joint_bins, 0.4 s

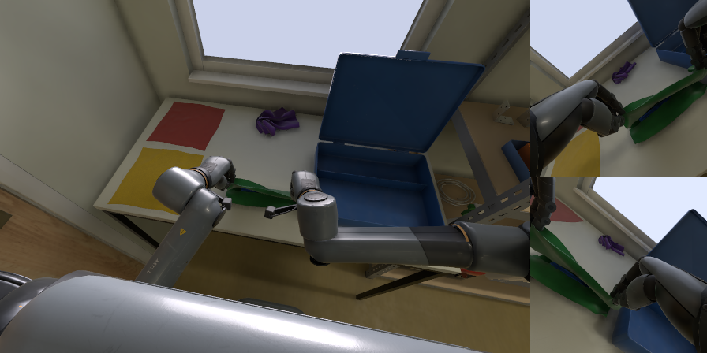R joints 47 48 -92 126 -4 -78 103, 449 -17 911, 18 6 -98, 98 7 18, 0, tips 13 41 124, 23 47 124, 6 49 126, -13 47 121. L joints -21 17 -24 135 -6 -64 22, 441 176 931, 16 -6 -98, -98 7 -17, 0, tips 17 -45 121, 25 -59 125, 6 -56 124, -13 -51 121. Torso joints 732. Base. Head 10 56. Camera 120 12 1475, 55 10 -83, 17 -99 0

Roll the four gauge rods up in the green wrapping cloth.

122 125 123 127 115 124 133 0 128 128 128 128 128 128 128 128 128 128 128 128 112 128 123 130 116 143 130 0 128 128 128 128 128 128 128 128 128 128 128 128 128 128 128 128 128 128
